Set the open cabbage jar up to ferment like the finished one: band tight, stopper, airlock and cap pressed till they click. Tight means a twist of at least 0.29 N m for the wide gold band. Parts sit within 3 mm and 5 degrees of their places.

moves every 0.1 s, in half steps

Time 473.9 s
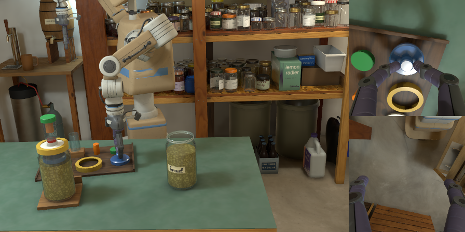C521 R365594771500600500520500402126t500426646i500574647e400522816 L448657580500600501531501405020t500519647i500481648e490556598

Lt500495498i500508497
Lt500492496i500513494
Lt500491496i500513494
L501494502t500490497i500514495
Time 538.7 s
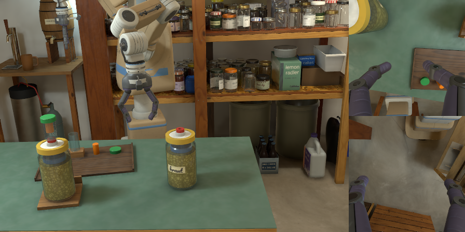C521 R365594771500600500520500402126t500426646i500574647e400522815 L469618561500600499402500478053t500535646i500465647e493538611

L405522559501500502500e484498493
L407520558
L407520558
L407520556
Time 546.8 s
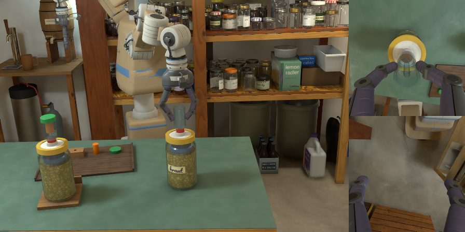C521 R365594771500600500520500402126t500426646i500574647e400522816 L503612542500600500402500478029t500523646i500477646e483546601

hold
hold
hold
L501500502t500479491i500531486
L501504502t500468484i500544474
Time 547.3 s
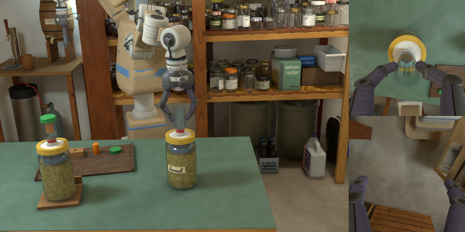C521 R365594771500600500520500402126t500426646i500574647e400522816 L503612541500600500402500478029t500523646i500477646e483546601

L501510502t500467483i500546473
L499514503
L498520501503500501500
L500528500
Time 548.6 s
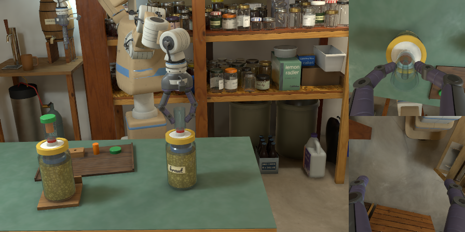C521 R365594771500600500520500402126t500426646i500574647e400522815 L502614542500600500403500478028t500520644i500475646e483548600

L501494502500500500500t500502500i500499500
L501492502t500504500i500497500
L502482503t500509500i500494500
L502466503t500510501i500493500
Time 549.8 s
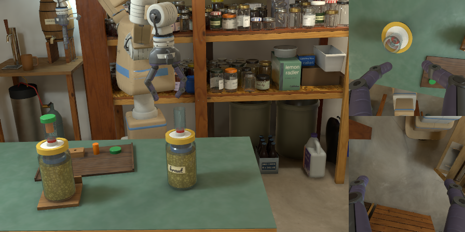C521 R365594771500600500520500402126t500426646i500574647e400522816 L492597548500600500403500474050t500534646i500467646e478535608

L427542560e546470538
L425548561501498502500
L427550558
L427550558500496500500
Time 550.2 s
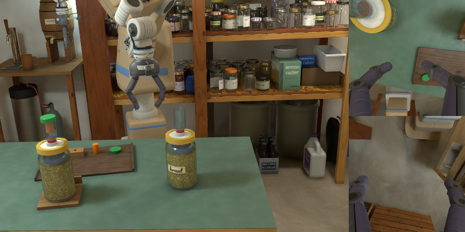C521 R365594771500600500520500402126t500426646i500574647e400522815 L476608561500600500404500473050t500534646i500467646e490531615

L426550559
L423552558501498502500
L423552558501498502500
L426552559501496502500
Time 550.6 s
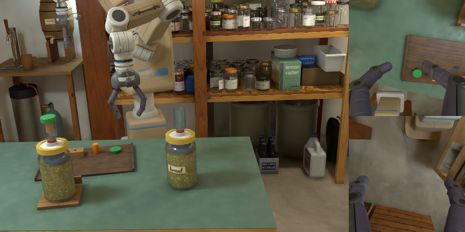C521 R365594771500600500520500402126t500426646i500574647e400522815 L459620573501600499404500471050t500534646i500467646e496536613

L424552560
L426552559501496502500
L427552558
L426552559501496502500
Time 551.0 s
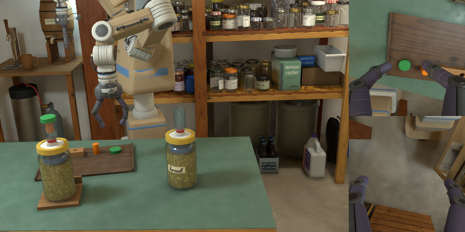C521 R365594771500600500520500402126t500426646i500574647e400522815 L442632586501600499405500468050t500534646i500467646e491543606

L426552556
L428554555501498502500
L442552547501496502500
L455548538
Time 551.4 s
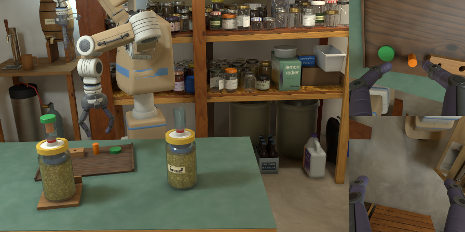C521 R365594771500600500520500402126t500426646i500574647e400522816 L429643596501600500406501466050t500534646i500467646e479553597

L472540526501498502500
L485530514499498503500
L494514506
L502502503
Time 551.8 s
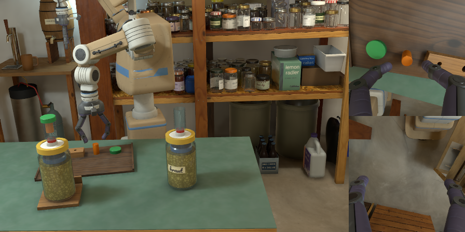C521 R365594771500600500520500402126t500426646i500574647e400522816 L424650599500600500406500465050t500534646i500467646e473557594

hold
L503496501500500500500
L501496502
hold
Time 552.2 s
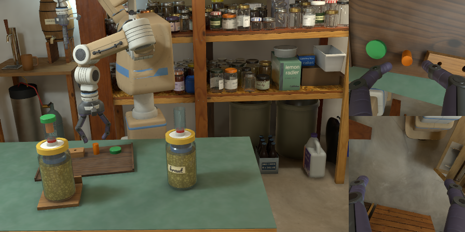C521 R365594771500600500520500402126t500426646i500574647e400522816 L424650599500600500406500465050t500534646i500467646e473557594

hold
L504508502t500495500i500504501
L504520502
L501522502i500504500
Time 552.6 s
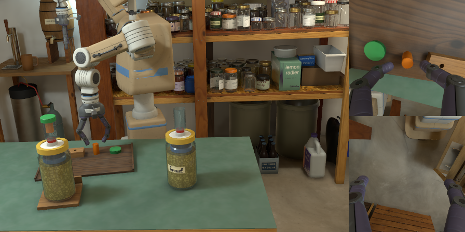C521 R365594771500600500520500402126t500426646i500574647e400522816 L425654599500600500406500465043t500529646i500470647e473559594

L501516502t500492498i500511497
L501506502t500499500i500502500
hold
hold
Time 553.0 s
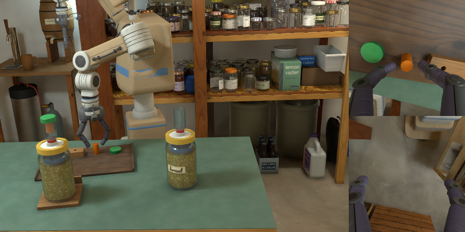C521 R365594771500600500520500402126t500426646i500574647e400522816 L424655599500600500406500465037t500527646i500473647e472560593

Lt500495500i500504500
Lt500495500
Lt500495500i500505500
Lt500495500i500505500
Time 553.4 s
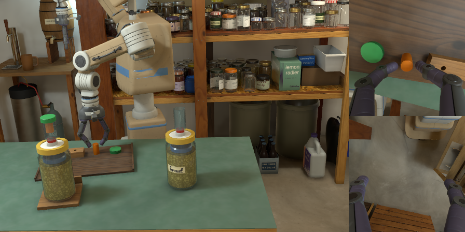C521 R365594771500600500520500402126t500426646i500574647e400522816 L424655599500600500406500465028t500522646i500478647e472560593

Lt500495500i500505500
Lt500495500i500505500
Lt500495500i500505500
Lt500499500i500501500
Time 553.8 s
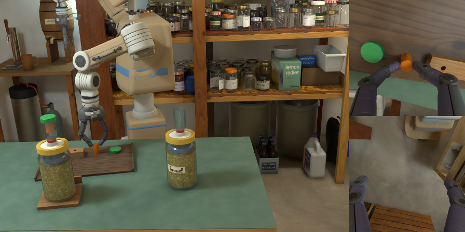C521 R365594771500600500520500402126t500426646i500574647e400522816 L424655599500600500406500465019t500517646i500481647e472560593

Lt500497499i500506498
Lt500494497i500511496
L504496502t500492497i500512496
L504486502t500492497i500512496
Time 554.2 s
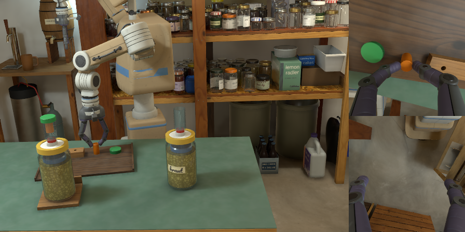C521 R365594771500600500520500402126t500426646i500574647e400522816 L425655599500600500406500465017t500517646i500483646e472560593

L503470501
L507450496
L514434489e520450521
L528420474e531434533
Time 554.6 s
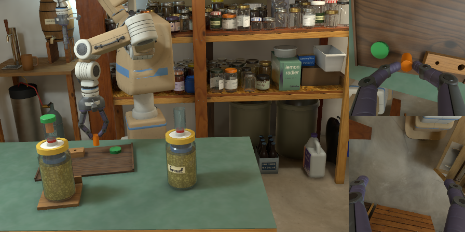C521 R365594771500600500520500402126t500426646i500574647e400522816 L426644597500600500406500465017t500517646i500483646e475554596

L541414456e541438536
L550420444
L556426438e531450540
L559432434e517446544
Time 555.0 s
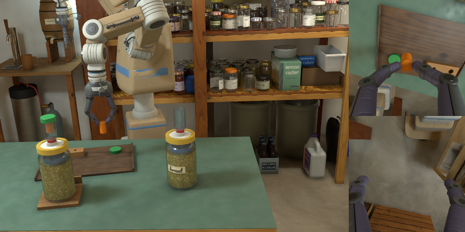C521 R365594771500600500520500402126t500426646i500574647e400522816 L437627584499600500406499465017t500517646i500483646e485542604

L559434432
L561436435
L566436435
L566436439
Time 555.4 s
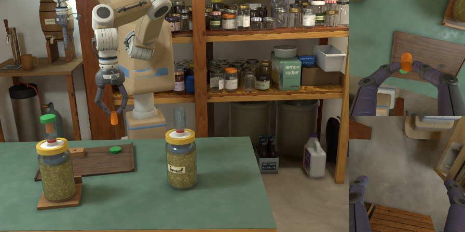C521 R365594771500600500520500402126t500426646i500574647e400522816 L450614569499600500406499465017t500517646i500483646e486534611

L568436443
L574436448
L577436454
L581438460
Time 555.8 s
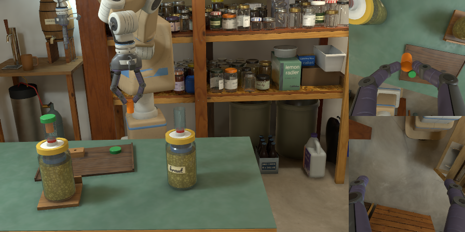C521 R365594771500600500520500402126t500426646i500574647e400522816 L466600557499600500407499464017t500517646i500483646e480529614

L583438464
L584436466
L585438467
L588442468
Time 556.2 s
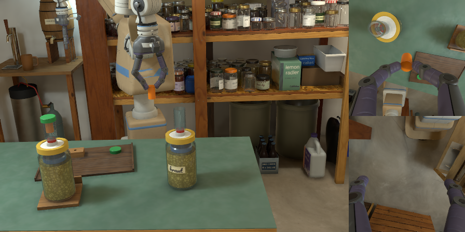C521 R365594771500600500520500402126t500426646i500574647e400522816 L485587549499600500407499465017t500517646i500483646e471531610

L587452471
L581474475
L567502479
L547532486
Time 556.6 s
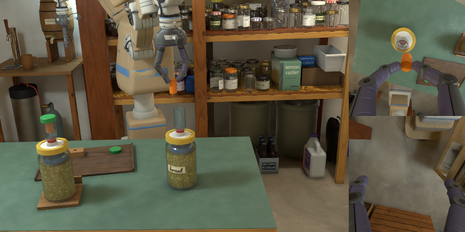C521 R365594771500600500520500402126t500426646i500574647e400522816 L500584543499600500406499465017t500517646i500483646e478542602

L528550492
L512544497499500498500
L505528501
L504514502
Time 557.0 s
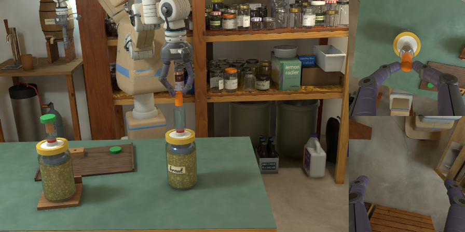C521 R365594771500600500520500402126t500426646i500574647e400522816 L503592542500600500406500465017t500517646i500483646e479544601

hold
hold
hold
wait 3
L501498506
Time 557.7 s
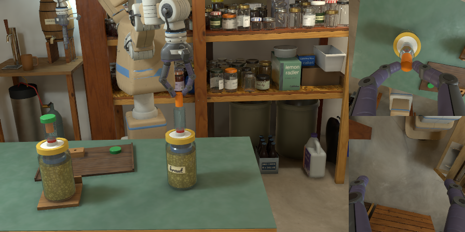C521 R365594771500600500520500402126t500426646i500574647e400522816 L503593542500600500406500465017t500517646i500483646e479544601

hold
hold
hold
L501502502
L499508503
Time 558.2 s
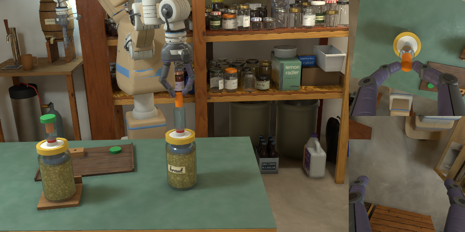C521 R365594771500600500520500402126t500426646i500574647e400522816 L503593542500600500406500465017t500517646i500483646e479544602

L500514504
L500518504
L502522503e500510493
L502524503e500512493
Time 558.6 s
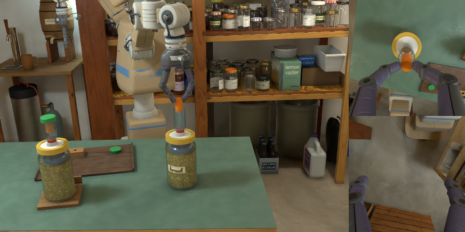C521 R365594771500600500520500402126t500426646i500574647e400522816 L503598542500600500406500465017t500517646i500483646e480544602

L501520502e502506496
L502516503
hold
hold
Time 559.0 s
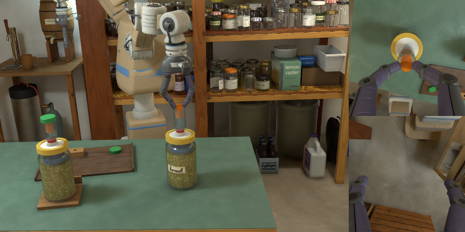C521 R365594771500600500520500402126t500426646i500574647e400522816 L503602542500600500406500465017t500517646i500483646e480544601

hold
Lt500496499i500506498
Lt500499500i500501500
L502494503t500502500i500498500
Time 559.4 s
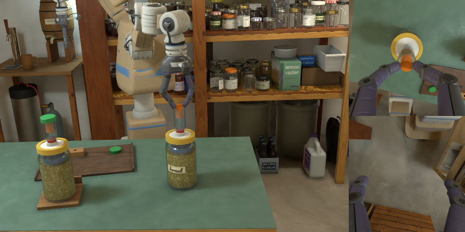C521 R365594771500600500520500402126t500426646i500574647e400522816 L503602542500600500406500465019t500517646i500482647e480544601

L502492503t500504500i500496500
L499486505t500511500i500490500
L493480509t500520500i500481500
L480490521
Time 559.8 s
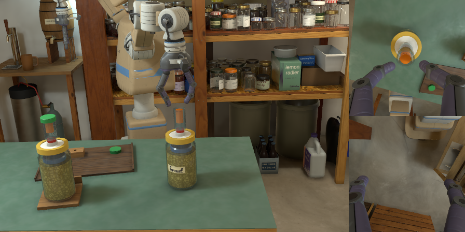C521 R365594771500600500520500402126t500426646i500574647e400522816 L501599543500600500406500465048t500533646i500469647e480543602

L468506536
L454526551501498502500t500503500
L444542562
L438552568502500499500
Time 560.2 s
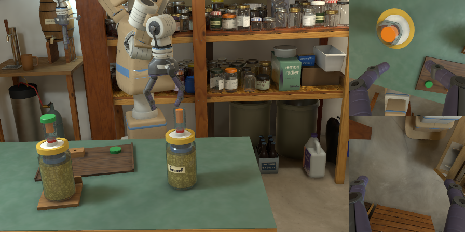C521 R365594771500600500520500402126t500426646i500574647e400522816 L490607554499600500407499464060t500539646i500462647e486534611

L435556567
L434558565
L435558567
L432560569
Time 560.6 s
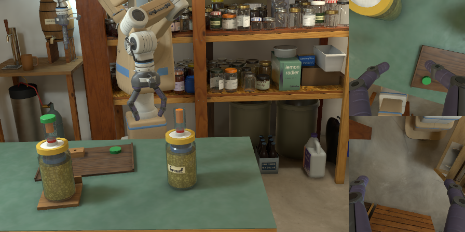C521 R365594771500600500520500402126t500426646i500574647e400522815 L476620568501600500407501464060t500539646i500462647e500536616

L434560568
L434562568
L432562569
L433560571501500502500
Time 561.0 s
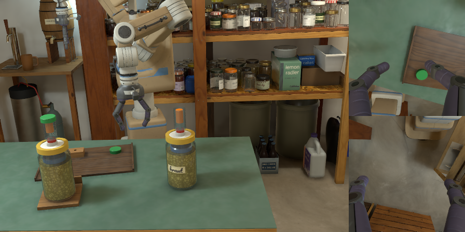C521 R365594771500600500520500402126t500426646i500574647e400522815 L463632581501600500407501464060t500539646i500462647e503543612

L434560568
L436560564
L439560562
L449558554
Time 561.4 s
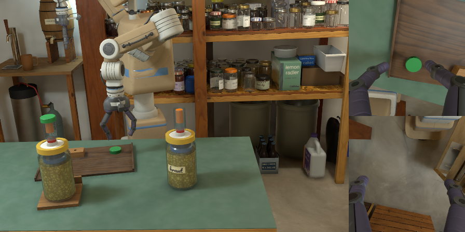C521 R365594771500600500520500402126t500426646i500574647e400522816 L447648596501600500406501465060t500539646i500462647e496552602

L459554544
L474544530
L487532517
L498516508
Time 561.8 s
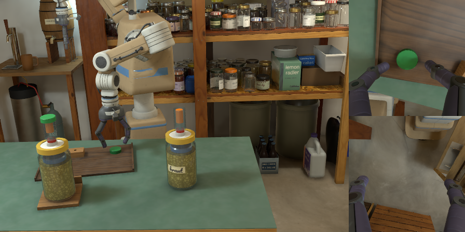C521 R365594771500600500520500402126t500426646i500574647e400522816 L442657601501600500406501465060t500539646i500462647e488561596

hold
hold
hold
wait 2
L500496500
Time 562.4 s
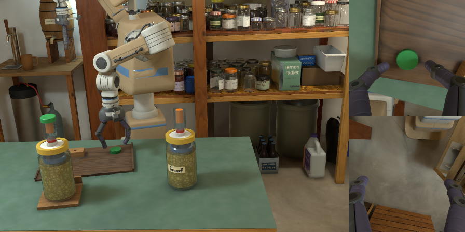C521 R365594771500600500520500402126t500426646i500574647e400522816 L442657602500600500407500465060t500539646i500462647e488561596

hold
hold
hold
L501508502
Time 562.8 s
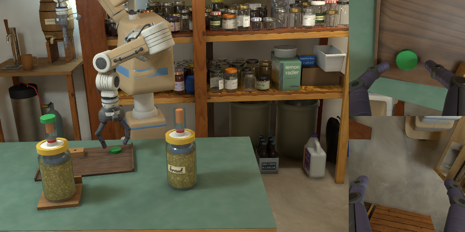C521 R365594771500600500520500402126t500426646i500574647e400522816 L442658601500600500407500464060t500539646i500462647e488562596

L501520502
L501522502
L504516502
L504506502
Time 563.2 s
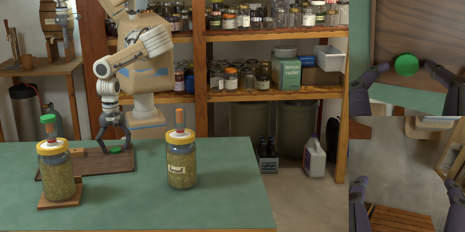C521 R365594771500600500520500402126t500426646i500574647e400522816 L442662601500600501407501465060t500539646i500462647e487564595

L502500503
hold
hold
Lt500495500i500505500
hold
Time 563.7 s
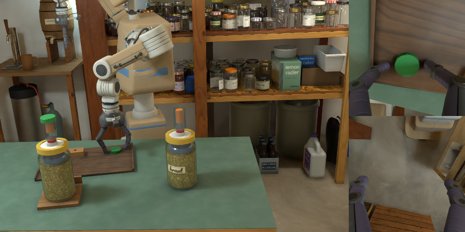C521 R365594771500600500520500402126t500426646i500574647e400522816 L442662601500600500407500465056t500536646i500464647e487564595

L501496502t500495500i500505500
Lt500495500i500505500
Lt500494500i500505500
Lt500494500i500505500
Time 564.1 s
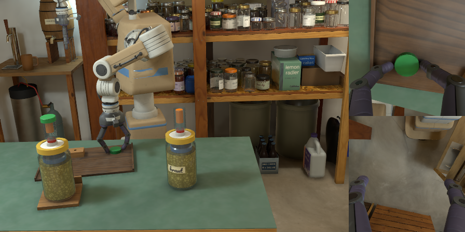C521 R365594771500600500520500402126t500426646i500574647e400522816 L442662601500600500407500465043t500530646i500470647e487564595

Lt500494500i500505500
Lt500494500i500505500
Lt500496499i500506499
L501498502t500492497i500514496
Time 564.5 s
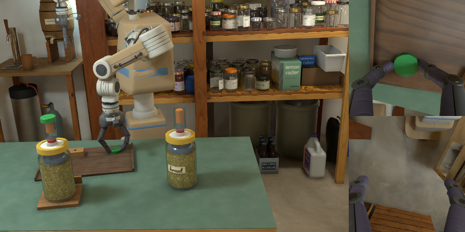C521 R365594771500600500520500402126t500426646i500574647e400522816 L442662601500600500407500465039t500526647i500471647e487564595

Lt500488495i500521493
Lt500487495i500521493
L501494502t500486496
L501484502
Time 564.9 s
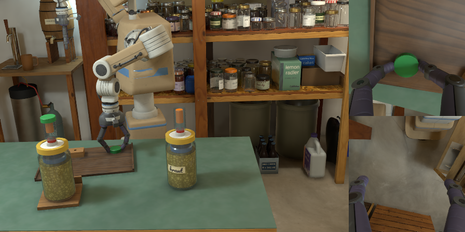C521 R365594771500600500520500402126t500426646i500574647e400522816 L441662601500600500407500465036t500526646i500473646e487564595

L502470503
L502450503i500520494
L501430502
L503410501e515440528
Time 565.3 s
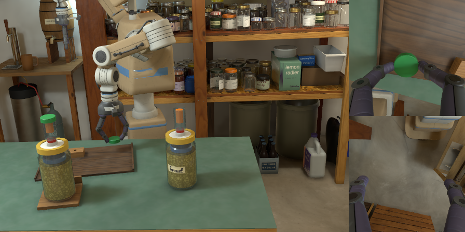C521 R365594771500600500520500402126t500426646i500574647e400522816 L441650601500600500407500464036t500526646i500473646e489559597

L504396500e512412544
L504392488e513418548
L507392473
L512402451
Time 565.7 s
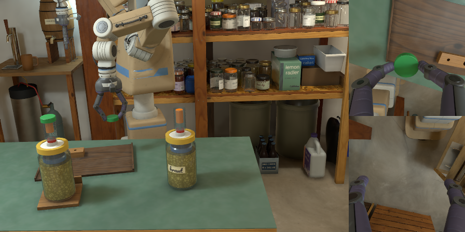C521 R365594771500600500520500402126t500426646i500574647e400522815 L442630598500600500407500464036t500526646i500473646e493542607

L519418430
L524434416
L524448408e466466513
L527456405e453470507
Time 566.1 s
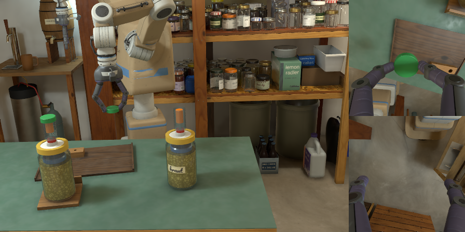C521 R365594771500600500520500402126t500426646i500574647e400522815 L447614577500600501407500464036t500526646i500473646e490535612

L532458402
L539458406
L551456411
L568458427
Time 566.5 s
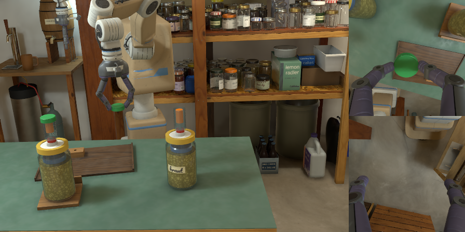C521 R365594771500600500520500402126t500426646i500574647e400522816 L456606557500600501407500464036t500526646i500473646e477531611

L584456438
L593456453
L597458467497502499500
L602460476
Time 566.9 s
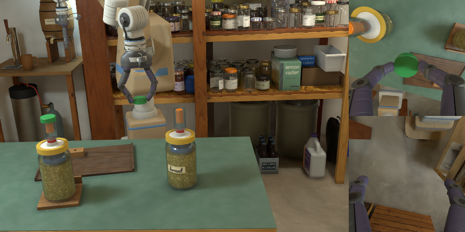C521 R365594771500600500520500402126t500426646i500574647e400522816 L476597547499600500406499465036t500526646i500473646e470534608

L607462480
L604472482
L596488484
L577510489
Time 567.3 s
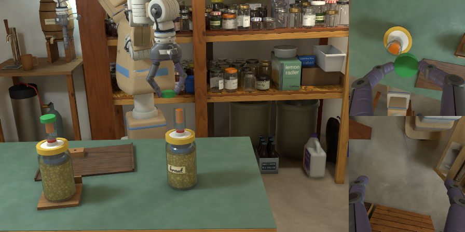C521 R365594771500600500520500402126t500426646i500574647e400522816 L497593543499600500406499465036t500526646i500473646e475541603

L556528492
L528530497
L511524503
L503512505
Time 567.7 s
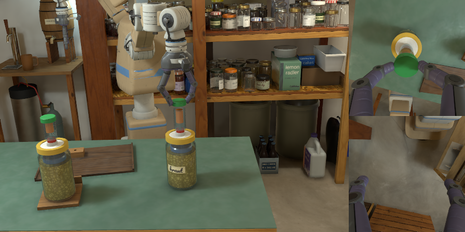C521 R365594771500600500520500402126t500426646i500574647e400522816 L503599542499600500406500465036t500526646i500473646e480544601

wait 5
L502498503
hold
hold
hold
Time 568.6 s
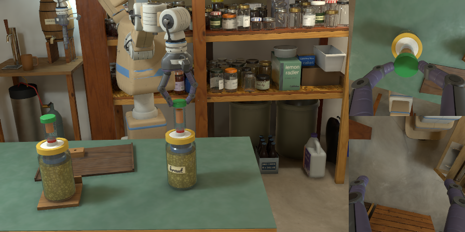C521 R365594771500600500520500402126t500426646i500574647e400522816 L503600542500600500406500465036t500526646i500473646e480544602

L500502504
L500506504
L500508504
L501510502
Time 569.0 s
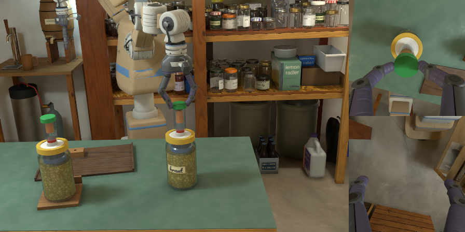C521 R365594771500600500520500402126t500426646i500574647e400522816 L503602542500600500406500465036t500526646i500473646e480544602

L501510502
L502508503
L502506503
L502502503
